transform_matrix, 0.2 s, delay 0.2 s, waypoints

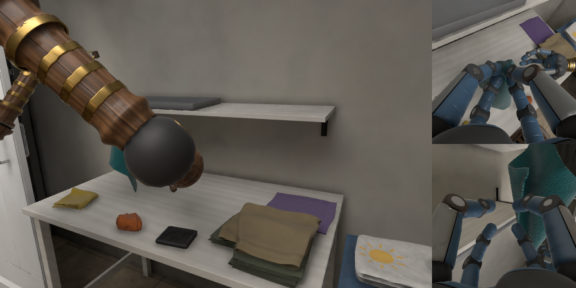R 687 -132 230, 58 79 -19, -48 53 70, 46, tips 0 -33 179, 33 0 179, 0 33 179, -33 0 179. L 679 55 445, 56 -60 -58, -3 -71 71, 2, tips 0 10 180, 13 -3 181, 2 -11 180, -11 3 182. Base. Camera -153 -836 545, 85 46 -25, 47 -88 -3
right matrix: -0.653 -0.482 0.585 0.687 0.316 0.528 0.788 -0.132 -0.688 0.699 -0.192 0.230; gripper: 0.046; thumb: 0.000 -0.033 0.179; index: 0.033 0.000 0.179; middle: 0.000 0.033 0.179; ring: -0.033 0.000 0.179
left matrix: 0.830 -0.030 0.557 0.679 0.376 -0.707 -0.599 0.055 0.412 0.706 -0.576 0.445; gripper: 0.002; thumb: 0.000 0.010 0.180; index: 0.013 -0.003 0.181; middle: 0.002 -0.011 0.180; ring: -0.011 0.003 0.182
base: 0.000 0.000 0.000

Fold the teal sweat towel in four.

right matrix: -0.607 -0.423 0.672 0.677 0.411 0.557 0.722 -0.108 -0.680 0.714 -0.165 0.220; index: 0.034 0.000 0.179
left matrix: 0.795 0.024 0.607 0.674 0.441 -0.709 -0.550 0.054 0.418 0.704 -0.574 0.453; gripper: 0.000; thumb: 0.000 -0.009 0.169; index: -0.014 0.000 0.163; middle: 0.000 0.015 0.163; ring: 0.018 0.000 0.163
